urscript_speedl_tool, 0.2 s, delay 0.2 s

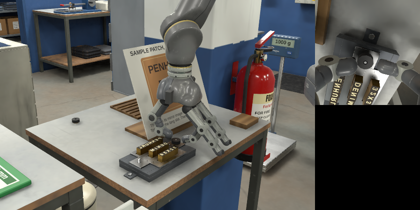R 57 408 824, 0 100 0, 89 0 -47, 27, tips 0 -27 158, 30 124 157, 0 24 160, -30 124 157. Base. Camera 446, 0 35 94, 100 -1 0

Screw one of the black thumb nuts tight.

speedl(in_tool([0.000, 0.000, 0.000, 0.00, 0.00, 0.00]), a=5)
rq_move(227)
set_thumb([0.000, -0.009, 0.000])
set_index([0.000, 0.000, 0.000])
set_middle([0.000, -0.012, 0.000])
set_ring([0.000, 0.000, 0.000])
set_base([0.000, 0.000, 0.00])
